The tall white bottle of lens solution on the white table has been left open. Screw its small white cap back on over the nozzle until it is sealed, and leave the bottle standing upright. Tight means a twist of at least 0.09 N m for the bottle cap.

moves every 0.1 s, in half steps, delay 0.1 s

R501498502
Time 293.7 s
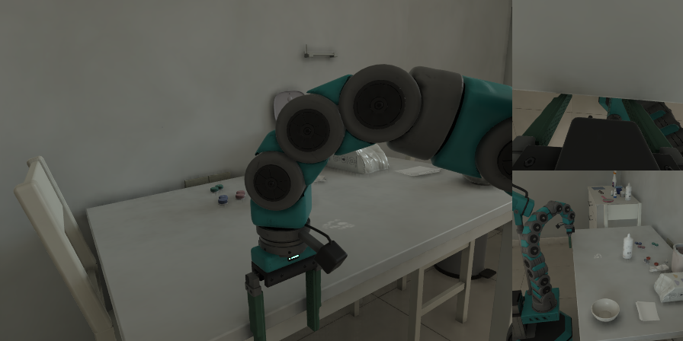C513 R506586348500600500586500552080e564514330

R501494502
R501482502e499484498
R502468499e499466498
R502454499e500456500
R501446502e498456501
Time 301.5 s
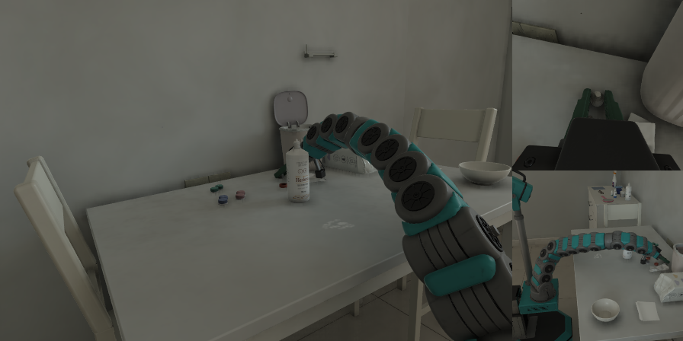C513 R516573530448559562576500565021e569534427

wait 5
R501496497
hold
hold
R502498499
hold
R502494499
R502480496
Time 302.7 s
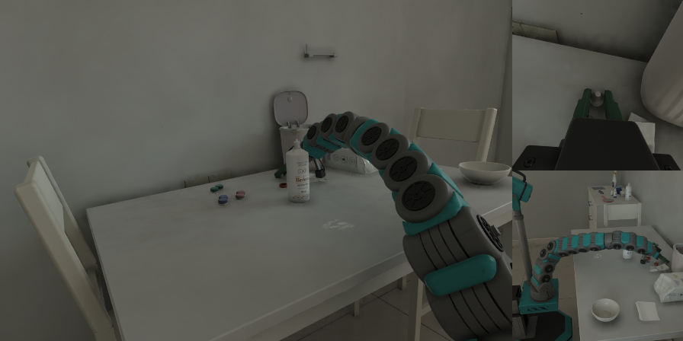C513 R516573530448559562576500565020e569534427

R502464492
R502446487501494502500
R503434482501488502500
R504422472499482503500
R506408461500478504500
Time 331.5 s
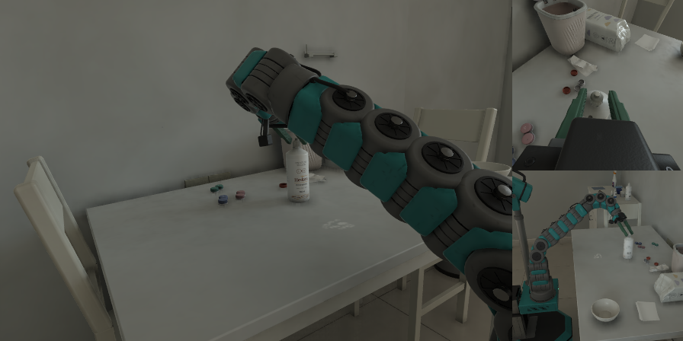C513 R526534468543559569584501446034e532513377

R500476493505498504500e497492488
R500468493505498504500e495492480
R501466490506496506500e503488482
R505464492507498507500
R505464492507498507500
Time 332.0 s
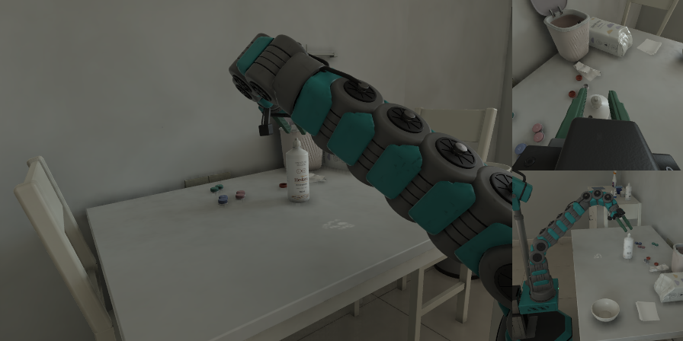C513 R525526466538557573586507449034e533510373

R505462492506498506500e506488482
R506464491506496506500e511486484
R511468495506498506500e510488486
R511476495503498505500e510490489
R512480497503498505500e506488487
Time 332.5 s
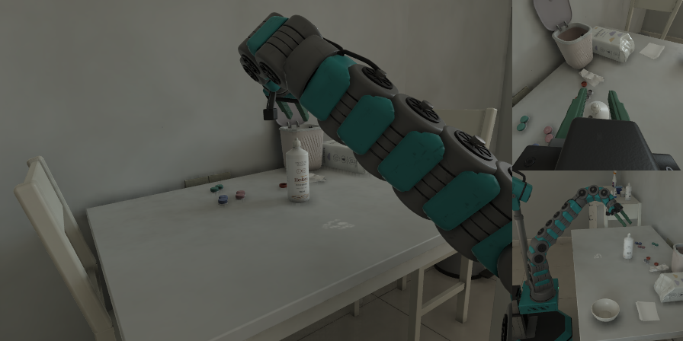C513 R527517465533555576586515452034e536506369

R512486497e506492491
R513492502501498502500e506490494
R510498505498498501500e506494499
R508502505e504494500
R503510505496498498500e497498499
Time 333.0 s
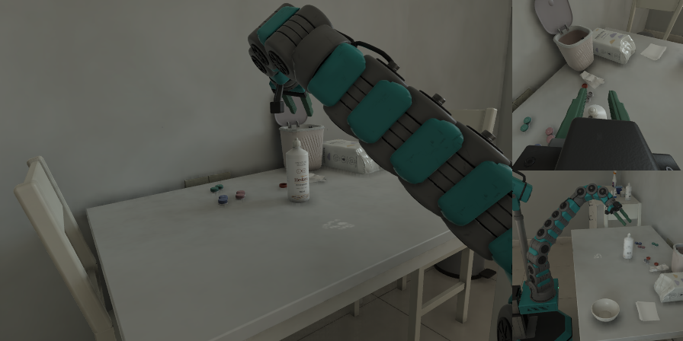C513 R529515465530556577587517454034e539504367

R506514506495498496500
R501520506495498496500
R499520506497498495500
R496524505496496493500e493504500
R496524505495496492500e493500500
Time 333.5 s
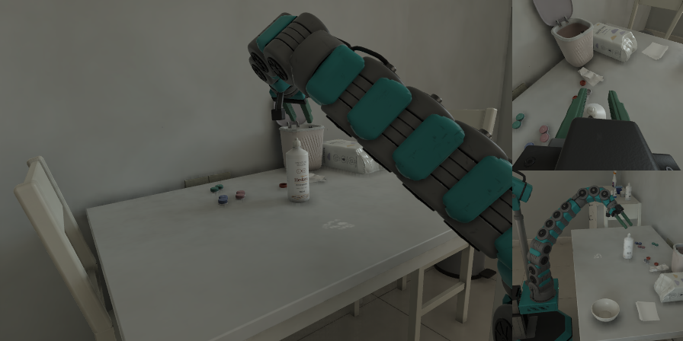C513 R529520468531558575588512455034e538504368

R495524503495496492500e493504504
R493522504496496493500e493506504
R496518505497498492500e492502503
R494518501497498492500
R494516501497498495500
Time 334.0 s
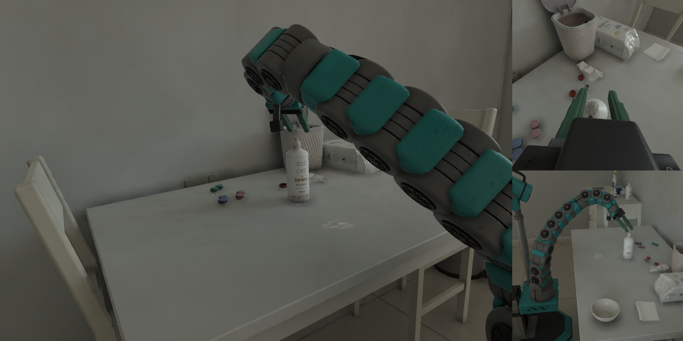C513 R527527469533559574591503458034e536505369

R497508499498498497500
R497506499
hold
R502500499
hold
hold
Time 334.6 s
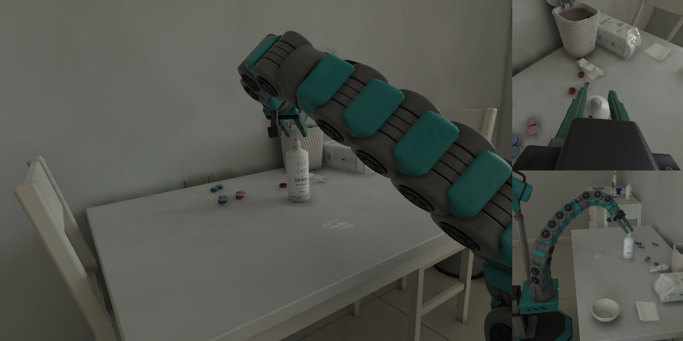C513 R526529469533559573591500458034e535506369

R500500500500482500500
R500502500500464500500
R503502498500454500500
R502508499500448500500
R502510499500440500500
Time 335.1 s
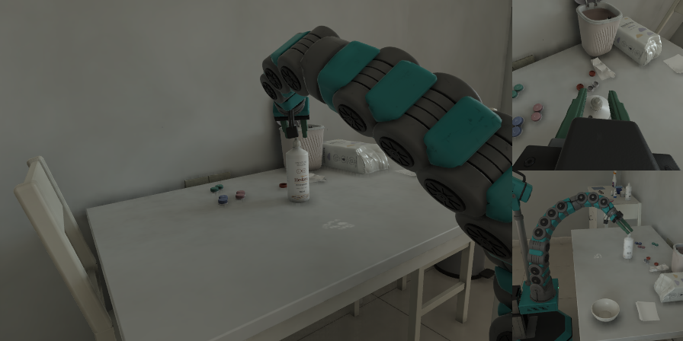C513 R525530469512559580599500485034e541502361

R499516498500432500500e615460492
R498518497500428500500e630466516
R497514495500424500500e638476544
R496512498500428500500e634490565
R496504498501438502500
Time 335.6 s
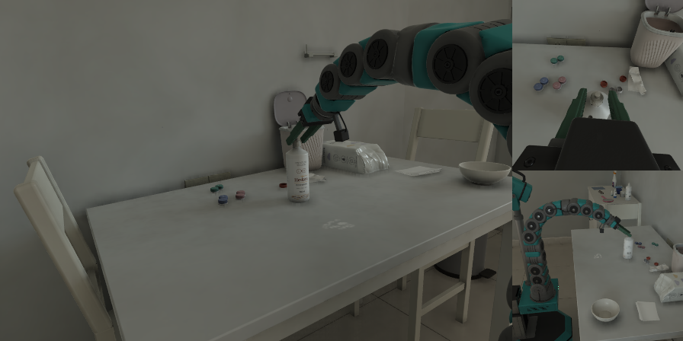C513 R524534469460559570587500549034e572493362

R498502497500450500500
R502500499500464500500
R502498499500476500466
hold
hold
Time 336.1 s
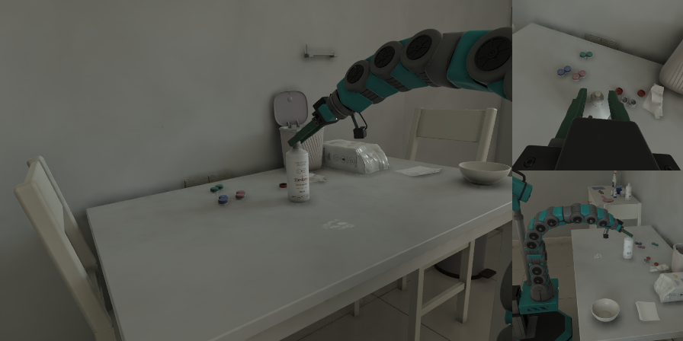C513 R524535469438559551563500577034e595495378

hold
hold
hold
hold
hold
R502502499
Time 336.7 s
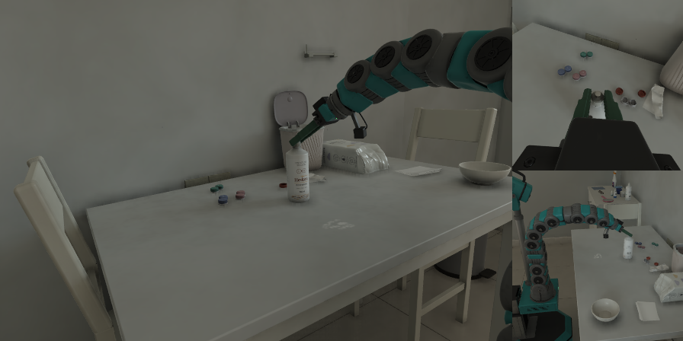C513 R524535468438559551564500577019e595495378

R501508502499500498500
R501514502499504498500
R499518503498510497500
R499520503496518498500
R499520503495524496500
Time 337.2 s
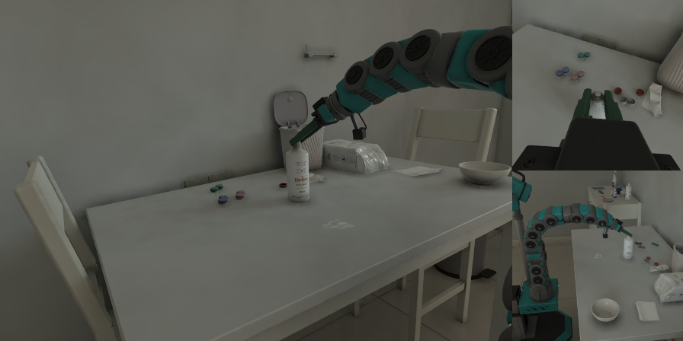C513 R524535468440558555568500574019e594495377

R500520504495528496500
R500522504495534496500
R500522504495536496500
R501522506495536496500
R503522505494536499500
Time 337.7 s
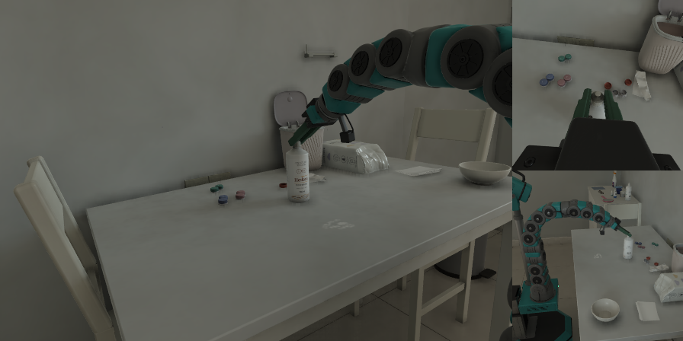C513 R524535469460558570586499550019e578493365

R503522505494536499500
R503522505494536499500
R503522505494536499500
R503522505494536499500
R503522505494538499500
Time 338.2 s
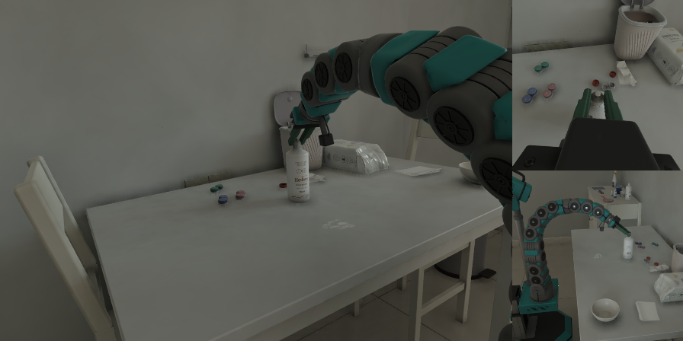C513 R525535469485558580598500519019e556497356

R506522506496538500500
R506522506494536501500
R506522506494536501500
R505522504496536500500
R505522504494538501500
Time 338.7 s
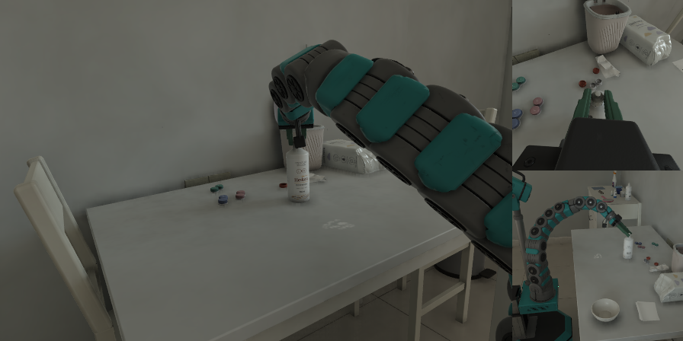C513 R526535469513558580599500484019e538506357

R503522505494538501500
R501522506496534500500
R503524508497532502500
R503524508495528503500
R503524508495522503500
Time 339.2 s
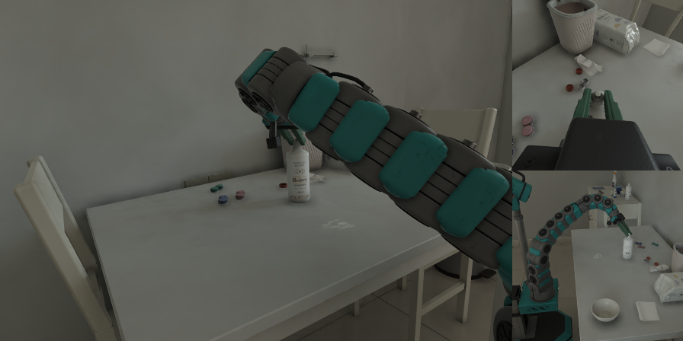C513 R526535468538558572589500454019e531512369

R504522510495514503500
hold
R503522508
hold
hold
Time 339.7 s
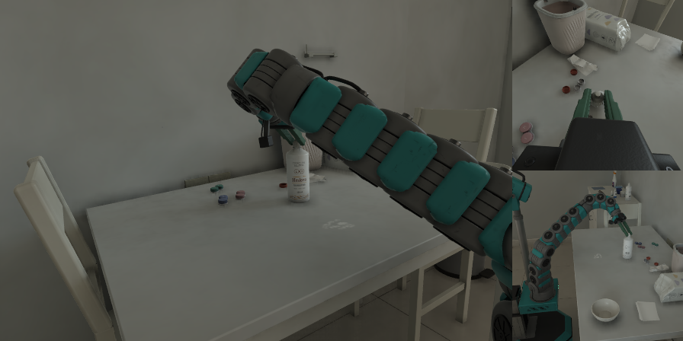C513 R526535468543559568585500447019e533514378

R501512506498502501500
R500502504500502500524
R502500503
R504500502
hold
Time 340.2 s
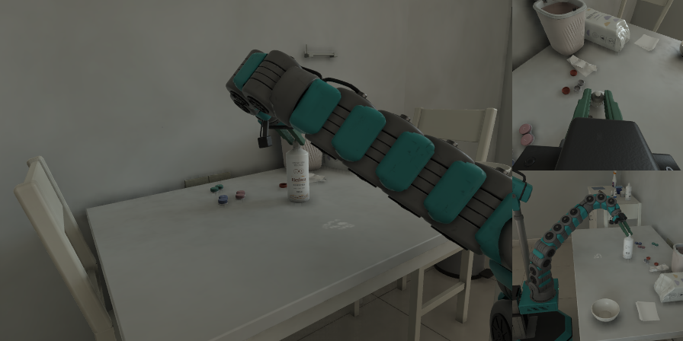C513 R526535469544559568584500446019e533514379

hold
hold
hold
hold
R501496497500498500536
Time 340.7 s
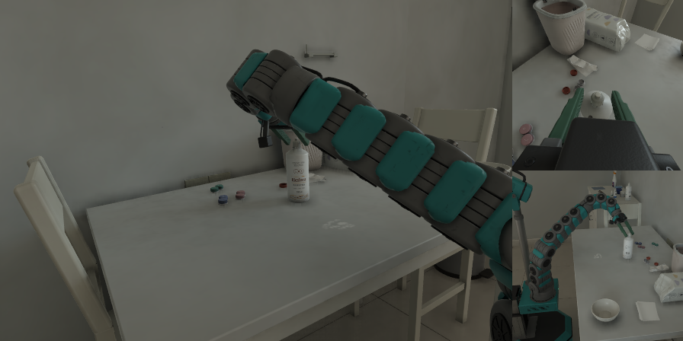C513 R526535469543559568584500446043e533514379

R494488490500492500500
R486478478500486500500
R478466469500480500500
R472458463500474500500
R470454455500470500500
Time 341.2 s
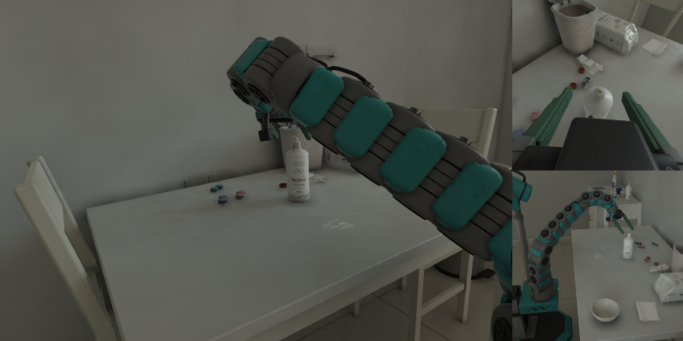C513 R522530464535559573590500457079e532510370

R463446448503468501500
R467454450500472500500
R469458458500474500500
R476468465500478500500
R482476471500484500500
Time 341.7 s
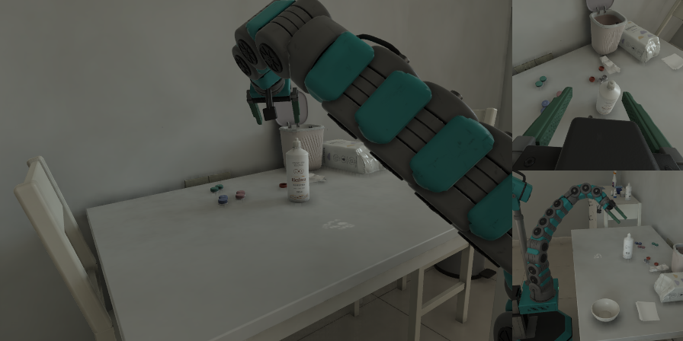C513 R512517451513559580599500483079e535502353

R492486484500492500500
hold
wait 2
R503498501
hold
R501498502
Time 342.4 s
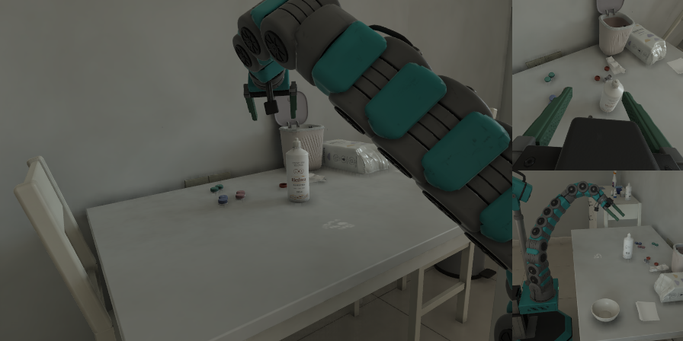C513 R510515448509559580599500489079e537501349

hold
hold
hold
hold
hold
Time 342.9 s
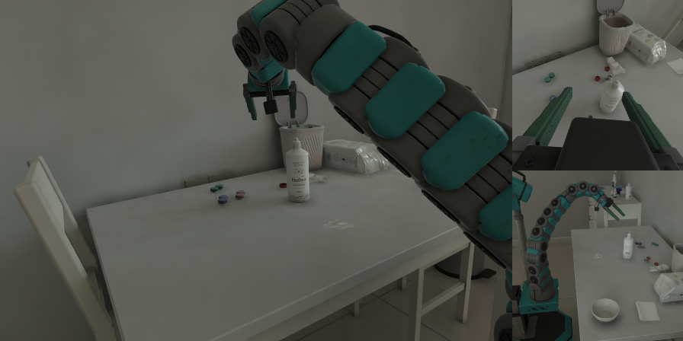C513 R510515449509559580599500489079e537501350

hold
hold
hold
hold
hold
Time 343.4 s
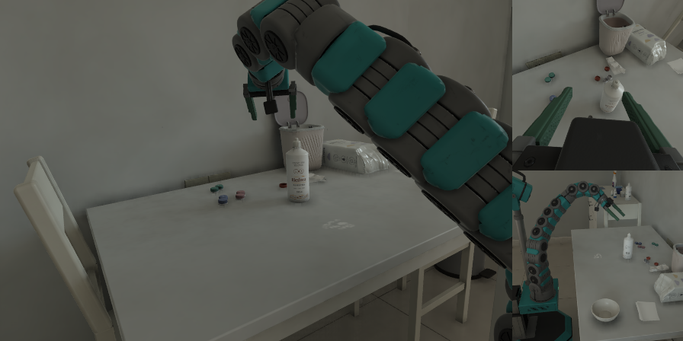C513 R510515449509559580599500489079e537501350

done
